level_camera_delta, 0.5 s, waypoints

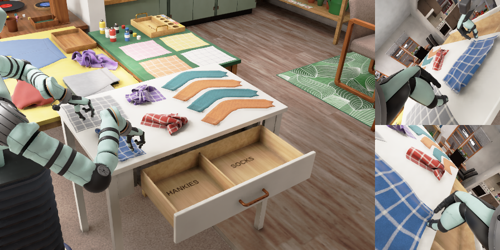R -185 966 1302, 0 100 0, 84 0 55, 11, tips 13 23 105, 13 56 105, 5 37 63. L -402 916 1446, 19 98 7, -92 21 -34, 12, tips 13 -22 104, 13 -57 105, 5 -36 62. Base. Camera 1853, 1 55 84, 100 -2 0

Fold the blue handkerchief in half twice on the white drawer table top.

R483481538500431500512t500492499i500508500m500500500 L545507467499559518510t500507500i500493500m500500500 B500500500
